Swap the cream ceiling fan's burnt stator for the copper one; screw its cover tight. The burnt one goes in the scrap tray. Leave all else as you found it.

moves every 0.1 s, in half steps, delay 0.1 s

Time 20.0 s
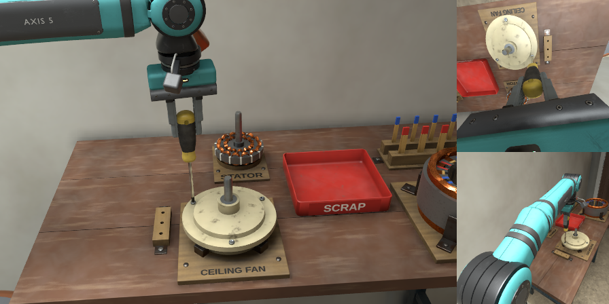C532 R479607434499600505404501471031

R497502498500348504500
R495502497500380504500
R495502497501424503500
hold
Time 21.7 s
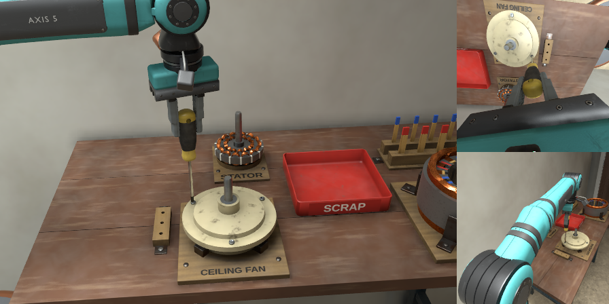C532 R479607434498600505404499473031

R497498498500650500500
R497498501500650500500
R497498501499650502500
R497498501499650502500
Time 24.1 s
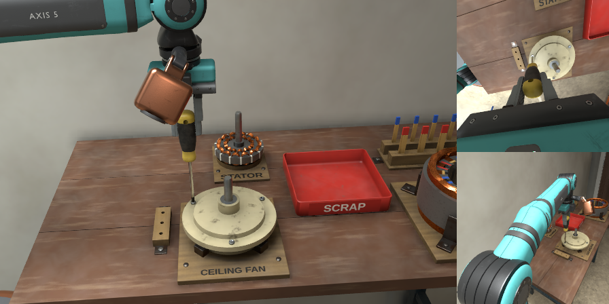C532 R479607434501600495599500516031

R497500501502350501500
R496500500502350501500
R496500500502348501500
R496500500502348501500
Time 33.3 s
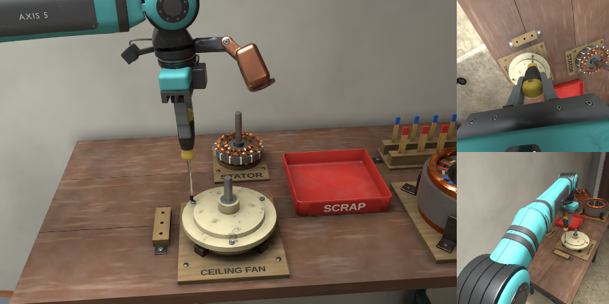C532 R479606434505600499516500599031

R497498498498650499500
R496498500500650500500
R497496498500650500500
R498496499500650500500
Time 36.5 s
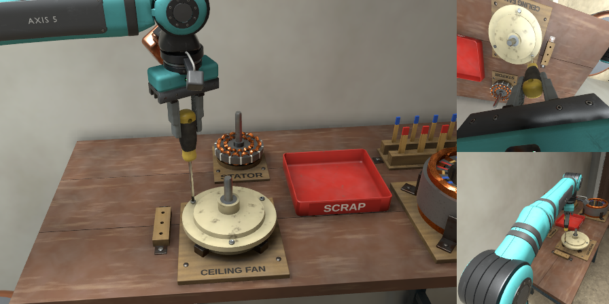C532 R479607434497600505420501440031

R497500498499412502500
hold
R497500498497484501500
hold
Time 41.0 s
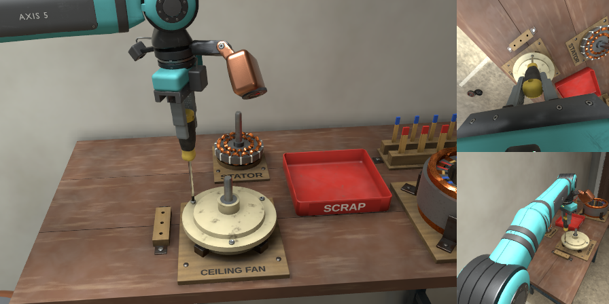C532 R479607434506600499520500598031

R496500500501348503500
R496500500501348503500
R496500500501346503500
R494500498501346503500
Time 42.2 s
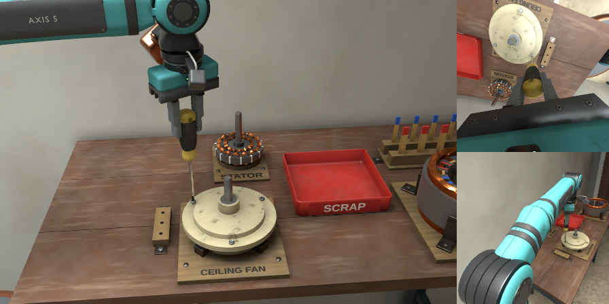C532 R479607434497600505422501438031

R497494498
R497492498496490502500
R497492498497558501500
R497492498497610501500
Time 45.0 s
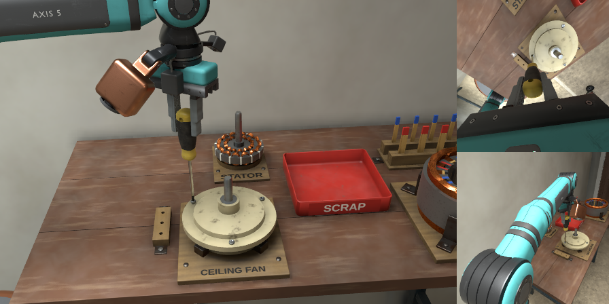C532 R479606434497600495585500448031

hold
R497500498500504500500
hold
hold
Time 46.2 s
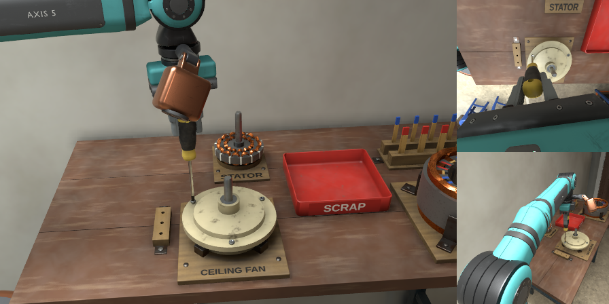C532 R479606434502600495593500538031

R496500500500346500500
R496500500501346503500
R496500500501348503500
R496500500501348503500
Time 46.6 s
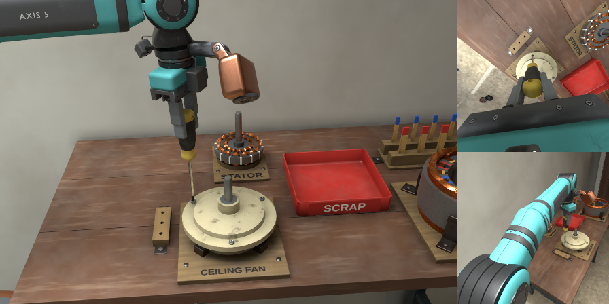C532 R479606434506600498535500594031

R496500500501348503500
R496500500501348503500
R496500500501348503500
R496500500501348503500
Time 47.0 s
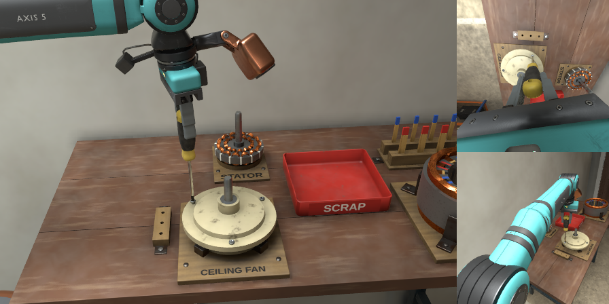C532 R479606434505600502456500590031

R496500500501348503500
R495500497501348503500
R497500498501348503500
R497500498499346502500
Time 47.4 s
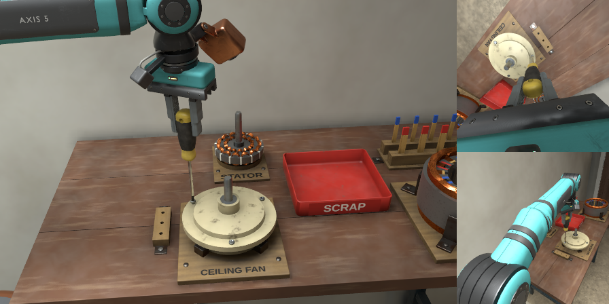C532 R479606434502600505405501530031

R497500498498346503500
R497500498499348502500
R497500498499348502500
R497500498499352502500
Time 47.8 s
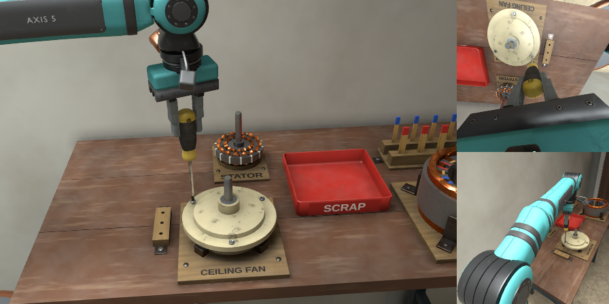C532 R479606434498600505413501451031

R497500498499384502500
R497500498499428502500
hold
hold
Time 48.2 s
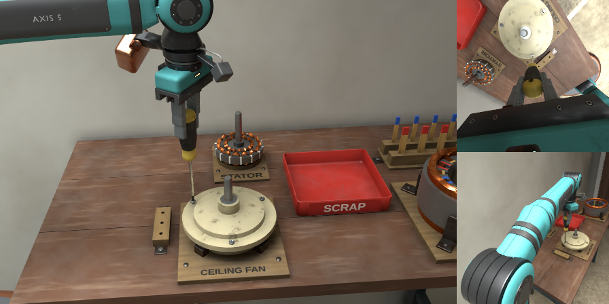C532 R479606434495600503455501411031

hold
hold
R497488498
R495476497497506501500
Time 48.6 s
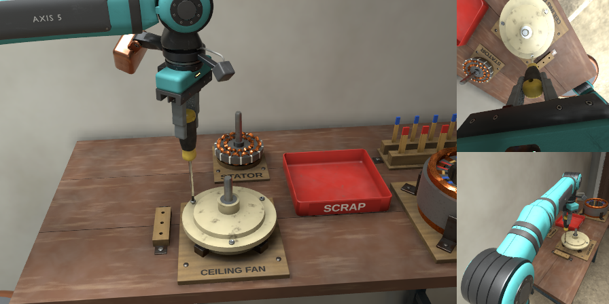C532 R479606434495600503457501410031

R493470488497546501500
R487468475497594501500
R487476454500632500500
R488480430501650498500
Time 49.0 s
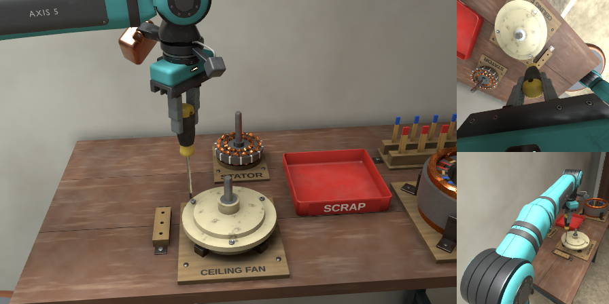C532 R478603432495600503434499425031

R499486409501654498500
R516492394499656497500
R542498394498658499500
R564504401498658499500
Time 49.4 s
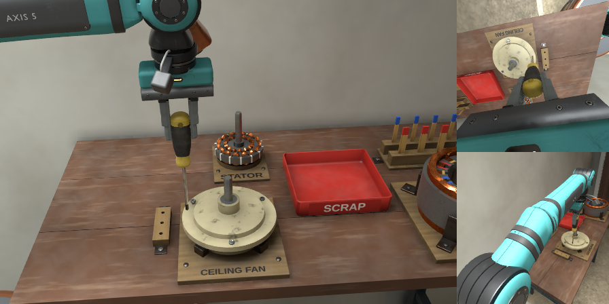C532 R479601419499600506400499499031

R579508422498658499500
R585512443498656499500
R578514464498654499500
R564518482498652499500
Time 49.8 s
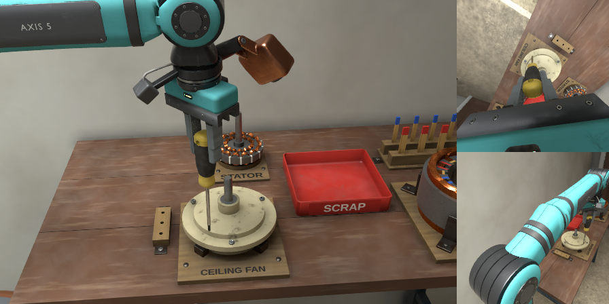C532 R491602407503600504434499575031

R542518494498652499500
R522514500497650498500
R507510500498650499500
R502506501498650499500
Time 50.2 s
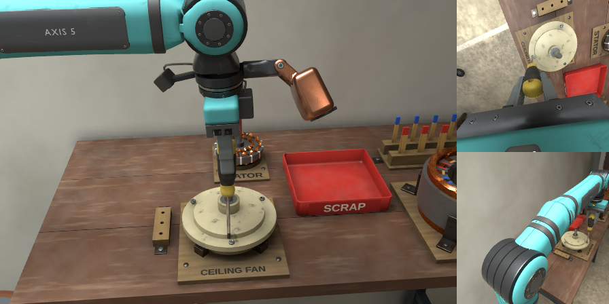C532 R498605405505600500510500599031

R500504500500650500500
R498502499499650502500
R498500499499650502500
R497498498499650502500
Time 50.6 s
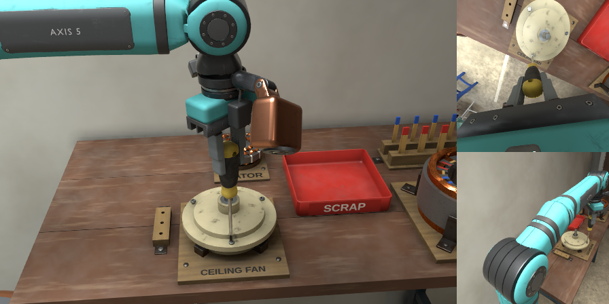C532 R498607405503600496579499561031

R497498498499650502500
R497496498500650500500
R497498501500650500500
R497502501500650500500
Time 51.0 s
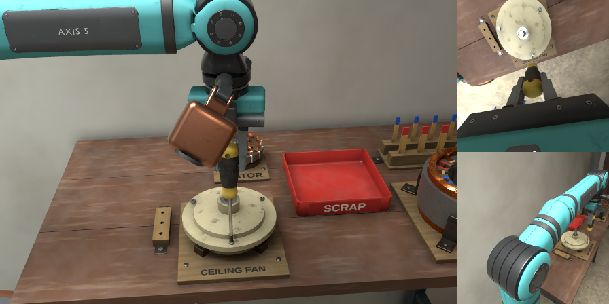C532 R498607405499600495599500484031

R497506501500616500500
R498504499499534502500
R498502499500446500500
R498502499500384500500
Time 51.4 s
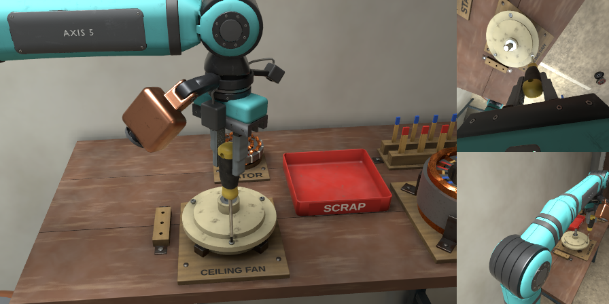C532 R498607405497600496577500436031

R498502499500358500500
R498502499500350500500
R498502499500348500500
R497502501500348500500
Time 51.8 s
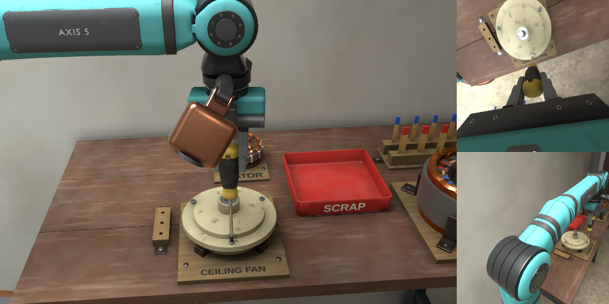C532 R498607405500600495600500504031

R496500500500348500500
R497500501500348500500
R496500500500348500500
R496500500500348500500
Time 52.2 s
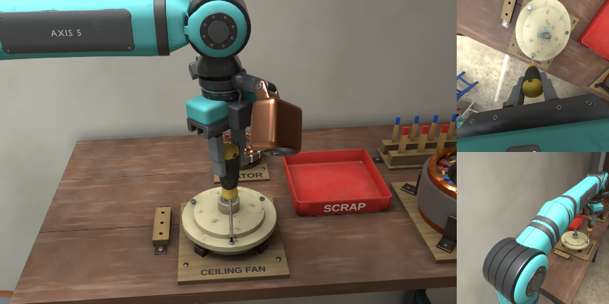C532 R498607405505600496566500576031

R496500500501348503500
R497500501501348503500
R498500499501348503500
R496500500501348503500
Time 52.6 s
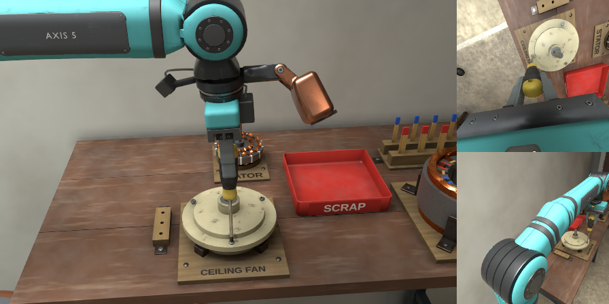C532 R498607405506600501490500600031

R496500500499348502500
R496500500499348502500
R496500500499348502500
R497500498499348502500
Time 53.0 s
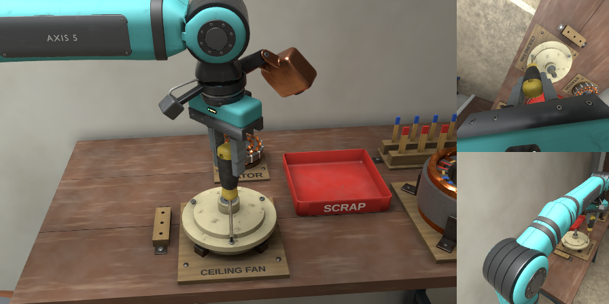C532 R498607405504600504421501561031

R497500498499346502500
R495500497499346502500
R495500497499348502500
R497500498499348502500
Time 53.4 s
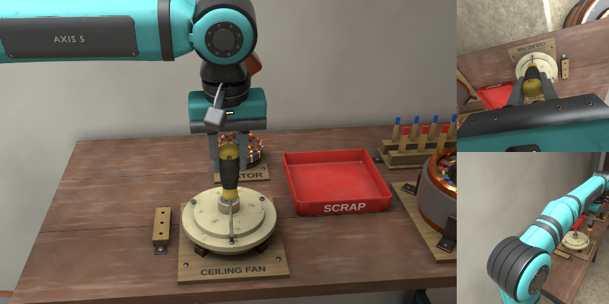C532 R498607405500600506401501484031

R497498498499358502500
R497496498499398502500
R497492498499452502500
R497492498499526502500
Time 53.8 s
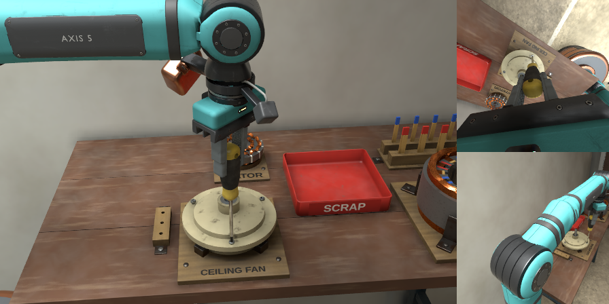C532 R498607405496600504435501424031

R497492498497586501500
R498494499497626501500
R498496499498644499500
R498498499500648500500
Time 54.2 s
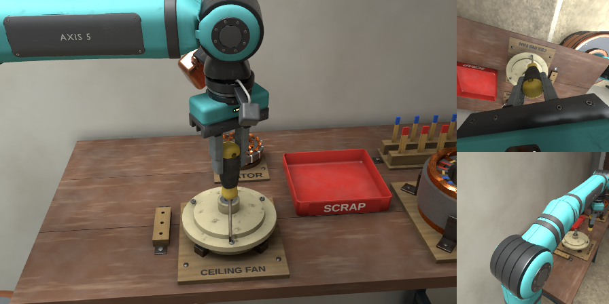C532 R498607405497600504410499457031

R498498499501650498500
R498496499501650498500
R497496501498650499500
R497498501498650499500
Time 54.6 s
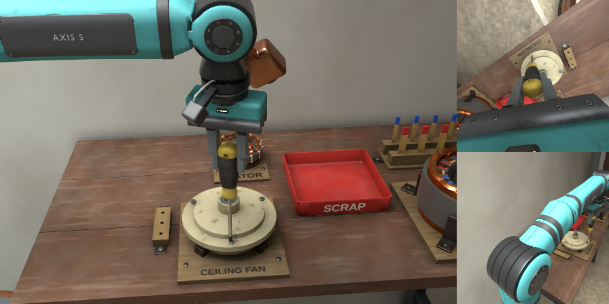C532 R498607405501600505407499536031

R497498501498650499500
R496498500501650498500
R497496501501650498500
R497498501501650498500
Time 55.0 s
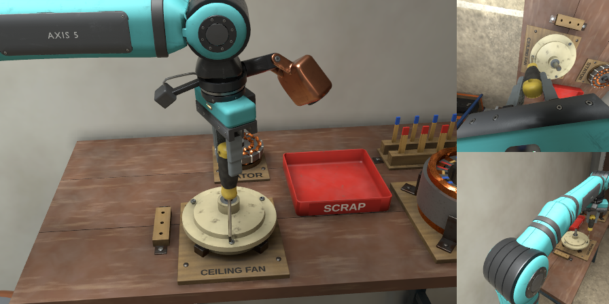C532 R498607405505600501463500593031

R497498501500650500500
R498498499500650500500
R498498499498650499500
R498498499498650499500
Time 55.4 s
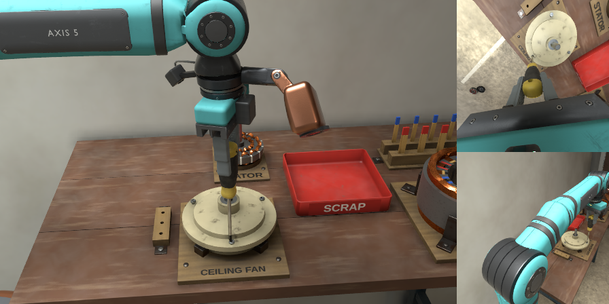C532 R498606405505600498542500591031

R498498499500650500500
R496496500500650500500
R497496498499650502500
R496496500499650502500
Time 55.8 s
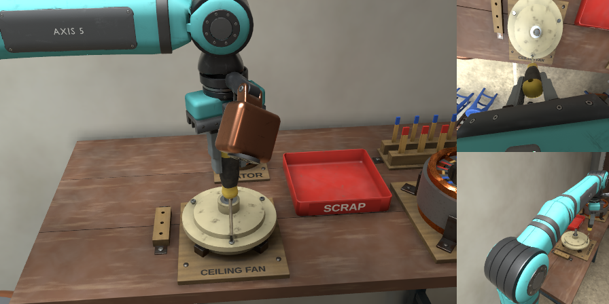C532 R498607405502600495595499531031

R498498499499650502500
R497502501500650500500
R497504501500644500500
R497504501500608500500
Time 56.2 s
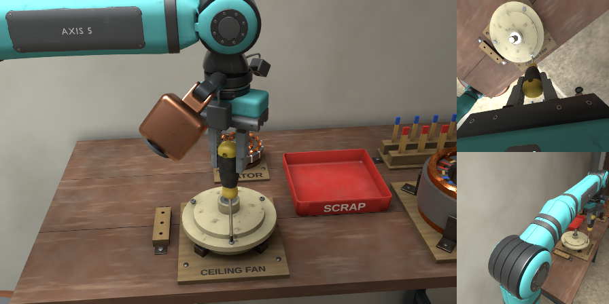C532 R498607405498600495588500452031

R497502498500564500500
hold
hold
hold
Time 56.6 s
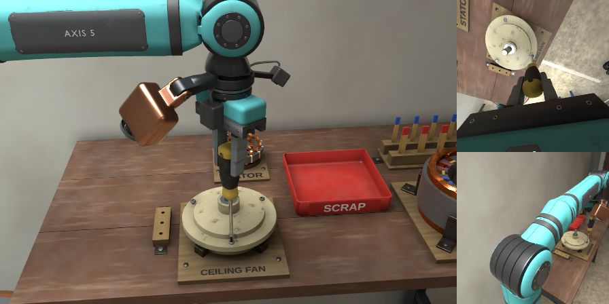C532 R498607405496600497564500423031

R498500499
R498500499499480502500
R498500499499436502500
R498500499500394500500
R497500498500364500500
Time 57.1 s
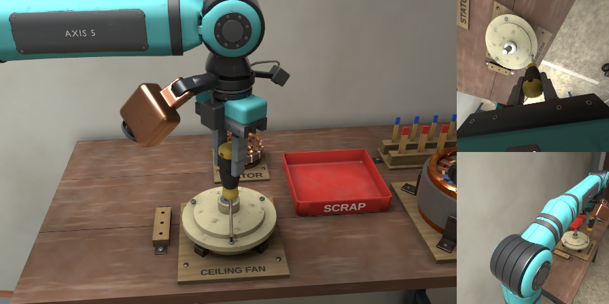C532 R498607405496600496570500429031

R497500498500352500500
R498500499500348500500
R498500499500348500500
R497500501500348500500
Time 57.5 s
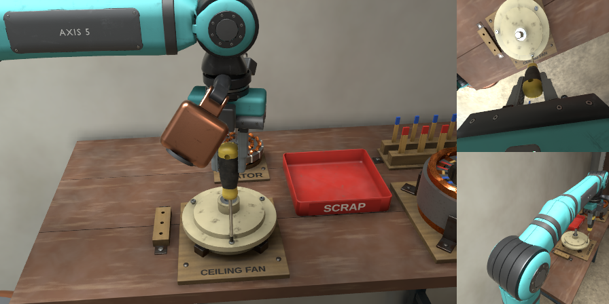C532 R498607405500600495600500495031

R497500501500348500500
R496500500500348500500
R496500500500348500500
R496500500501348503500
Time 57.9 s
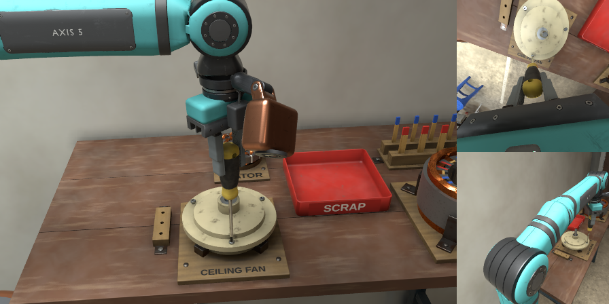C532 R498607405504600496572500570031

R496500500501348503500
R497500501501346503500
R496500500501346503500
R496500500501348503500
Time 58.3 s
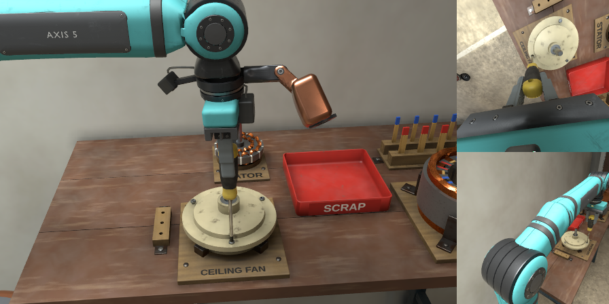C532 R498607405506600500499500600031

R496500500499348502500
R496500500501348503500
R496500500499348502500
R497500498499348502500
